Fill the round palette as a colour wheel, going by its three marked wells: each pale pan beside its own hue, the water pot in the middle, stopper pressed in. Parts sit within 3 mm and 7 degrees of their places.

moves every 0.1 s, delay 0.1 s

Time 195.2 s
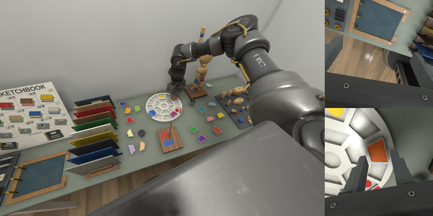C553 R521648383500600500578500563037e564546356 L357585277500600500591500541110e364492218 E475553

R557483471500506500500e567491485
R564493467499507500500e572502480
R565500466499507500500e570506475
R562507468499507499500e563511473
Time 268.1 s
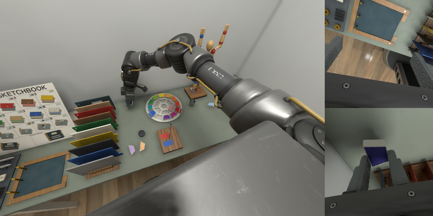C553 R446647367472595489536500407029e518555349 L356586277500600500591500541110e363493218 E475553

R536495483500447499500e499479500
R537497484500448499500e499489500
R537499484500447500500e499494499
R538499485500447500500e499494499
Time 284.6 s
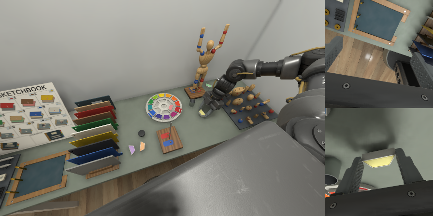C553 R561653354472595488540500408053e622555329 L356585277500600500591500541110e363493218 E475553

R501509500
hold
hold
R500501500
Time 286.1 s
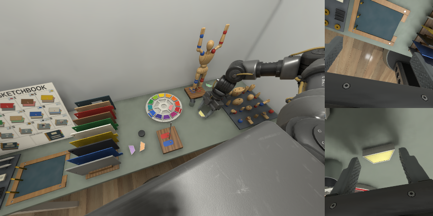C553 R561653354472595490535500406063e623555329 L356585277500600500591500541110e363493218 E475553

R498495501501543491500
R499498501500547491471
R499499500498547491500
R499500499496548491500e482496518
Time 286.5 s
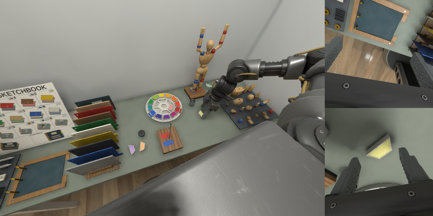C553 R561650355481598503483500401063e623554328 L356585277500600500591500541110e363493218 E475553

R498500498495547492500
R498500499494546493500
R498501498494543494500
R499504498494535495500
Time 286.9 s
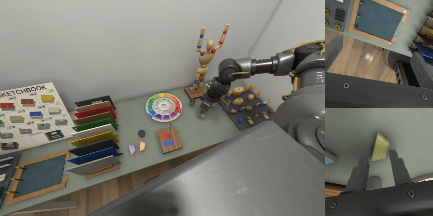C553 R560650354494600505429500429034e616553335 L357585277500600500591500541110e363493218 E475553

R499507498496525497500
R499507498497514499500
R500505499499507500500
hold
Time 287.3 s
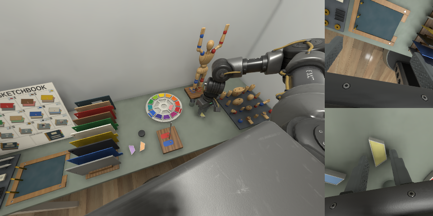C553 R560652353500600500409500459034e611555338 L357585277500600500591500541110e363493218 E475553

R500500500500500500500
hold
R500501500
R500507500
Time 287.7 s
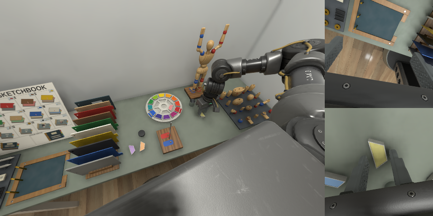C553 R560653353500600500408500461034e611555339 L356585277500600500591500541110e363493218 E475553

R500513499
R500513499
R500509500500500499485
R500504501
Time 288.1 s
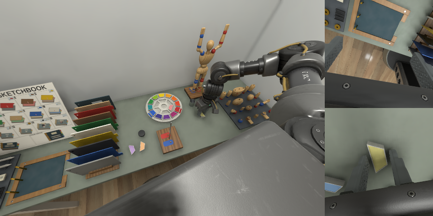C553 R560656353500600500408500461034e610557339 L356585277500600500591500541110e363493218 E475553

hold
hold
R500498499
R499491500
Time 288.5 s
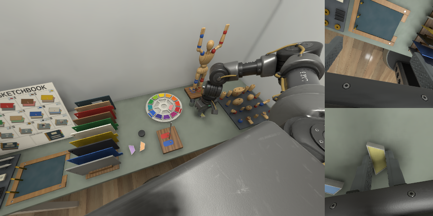C553 R560657353501600500408501461022e610557339 L357585277500600500591500541110e363493218 E475553

R494482502500497501495e500488501
R482477508500489501500
R468478515500480500500
R455483521500472499500
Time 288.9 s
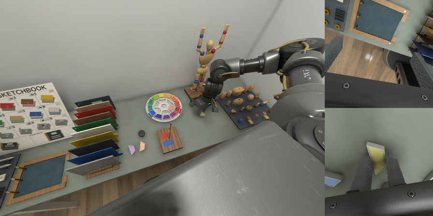C553 R557652354500600500410500456022e609554340 L356585277500600500591500541110e363493218 E475553

R448487524500468499500
R445491524500466500500
R445494524500465500500e445492522
R446497524500465501500e445492518
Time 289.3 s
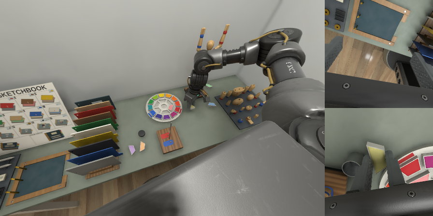C553 R540647363501600500434500425022e592551349 L357586277500600500591500541110e363493218 E475553

R446499525500465500500
R446502524501466500500
R447504523501467500500
R451506522500469501500
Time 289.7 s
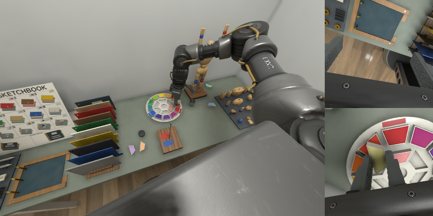C553 R519647372501600499474500403022e570549356 L356586277500600500591500541110e363493218 E475553

R457508520500472501500
R469510515501479500500
R480511509501487500500
R491508504501494500500
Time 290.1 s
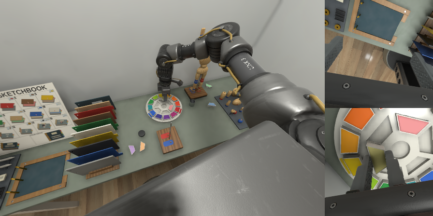C553 R502650380500600499511499401022e551551356 L357586277500600500591500541110e363493218 E475553

hold
hold
R500499500
hold
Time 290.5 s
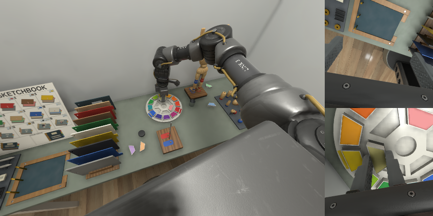C553 R500652381500600500516500401022e547553356 L356586277500600500591500541110e363493218 E475553

R499502500
R500506500500499500500
R500510500
R500512500
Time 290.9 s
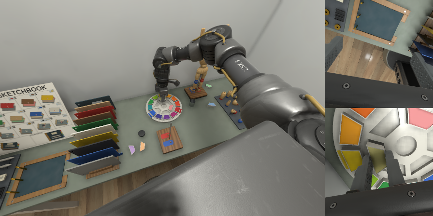C553 R500653381500600500516500401022e547553356 L357586277500600500591500541110e363493218 E475553

R500510500
hold
R500501500
hold
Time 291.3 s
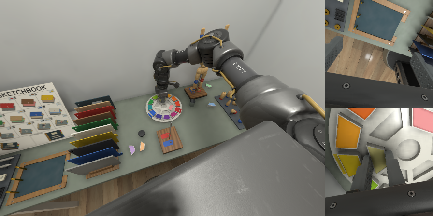C553 R500656381500600500517500401022e546556356 L357586277500600500591500541110e363493218 E475553

hold
R500500500500500500510
R500500500500500500508
hold
hold
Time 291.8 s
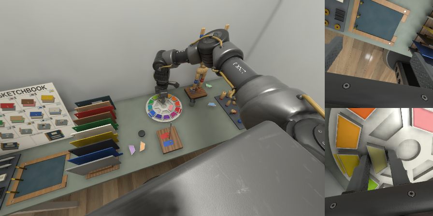C553 R500656381500600500517500401032e546556356 L356586277500600500591500541110e363493218 E475553

R501495499
R503485498
R513479492499501501504e520481503
R528481481
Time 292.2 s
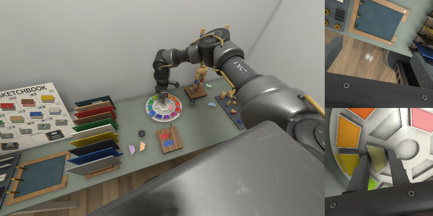C553 R500654381500600500517500401030e547554356 L357586277500600500591500541110e363493218 E475553

R546488474499504502500
R558495473500508503500
R564499476500512505500
R565502478499514506500
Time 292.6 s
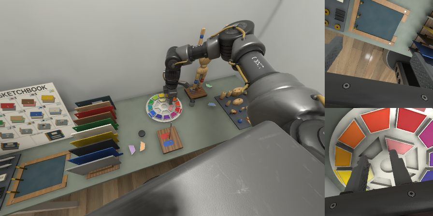C553 R515649373498600500512500401034e567549356 L357586277500600500591500541110e363493218 E475553

R565502479499515506500
R565502479499515505500e576503470
R566501482500515505500e573503463
R566502486500515506500e571503458
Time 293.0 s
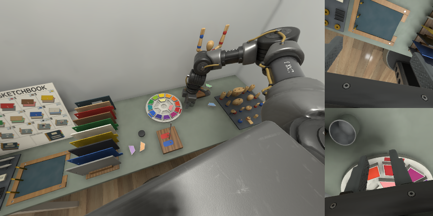C553 R539649364490600501493500400034e597551347 L356586277500600500591500541110e363493218 E475553

R562501502501515506500e559503458
R553500525501515506500e539502468
R543498547502515505500e519502483
R538498559502515505500e506501495
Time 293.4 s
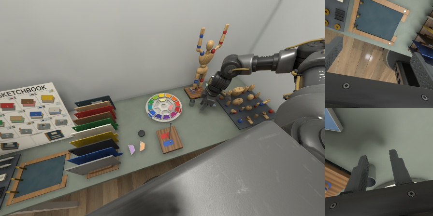C553 R562649364483598504473500404034e619552333 L356585277500600500591500541110e363493218 E475553

R536498562502514505500e497501502
R535497562503514505500e492501507
R535497561503513504500
R534498562503513504500
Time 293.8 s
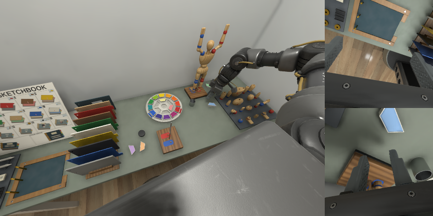C553 R577649387477597510455499410034e620552332 L357585277500600500591500541110e363493218 E475553

R525500561503512503500
R513503558502509502500
R500507548
R495511534501502500500
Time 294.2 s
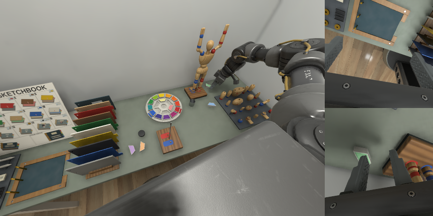C553 R587648409475595517442499418034e609555340 L356585277500600500591500541110e363493218 E475553

R494511518
R497507507
hold
hold
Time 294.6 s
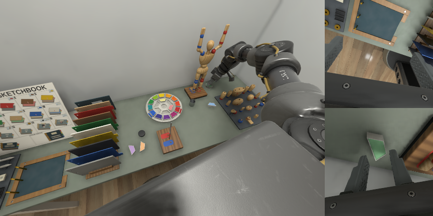C553 R586652419475595518441500419034e597561346 L357586277500600500591500541110e363493218 E475553

hold
R499501499
R500503498
R500508498
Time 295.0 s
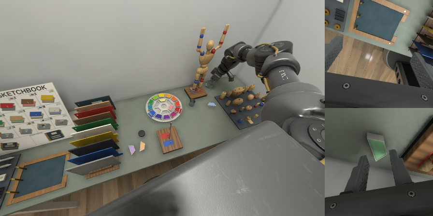C553 R586652419475595518441500419034e597561347 L356586277500600500591500541110e363493218 E475553

R501512499
R500512500
R499509500500500500485
R499504500
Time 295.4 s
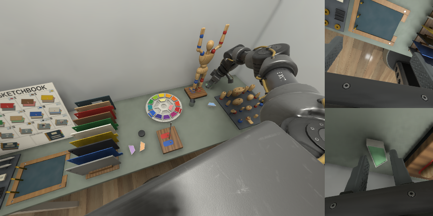C553 R586656418475595518441500419034e596563347 L356586277500600500591500541110e363493218 E475553

hold
hold
hold
hold
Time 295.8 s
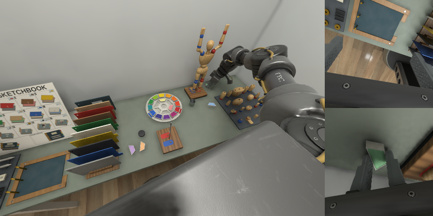C553 R586657418475595518441500419022e596564347 L356586277500600500591500541110e363493218 E475553

R500499500500500500495
R500491499
R501482497
R503471487500499500500
R503467474500497500500e540469480
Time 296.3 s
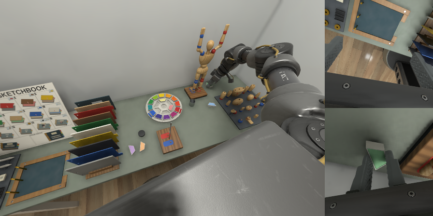C553 R586654418475595518441500419022e598562346 L356586277500600500591500541110e363493218 E475553

R495472456500490500500
R483483443499482501500
R473493438499476501500
R467498439499473500500
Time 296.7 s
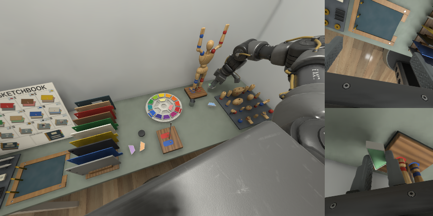C553 R583644401473595515454500411022e614552337 L356585277500600500591500541110e363493218 E475553

R464500439499471500500
R462501439499470500500
R462501438499470501500e507497493
R461501440500469501500e502495499
